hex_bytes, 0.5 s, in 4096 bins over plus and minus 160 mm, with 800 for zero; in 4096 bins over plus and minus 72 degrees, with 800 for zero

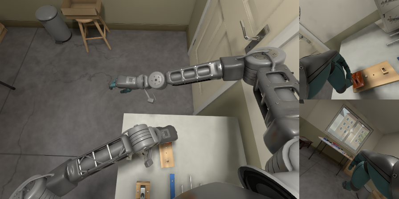R -160 610 288, -57 82 7, -82 -57 9, 24, tips 15 20 124, 15 74 125, 7 43 74, -10 40 66. L 77 657 60, 0 100 1, -96 1 -28, 0, tips 18 -40 106, 20 -51 107, 6 -43 71, -10 -40 63. Base. Camera 729, 0 93 36, 100 0 0

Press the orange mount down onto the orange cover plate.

800800800800800800C0D8008008008008008008008008008008008007FB806826800800800FFF8008008008008008008018007DF8007F37E0800800800
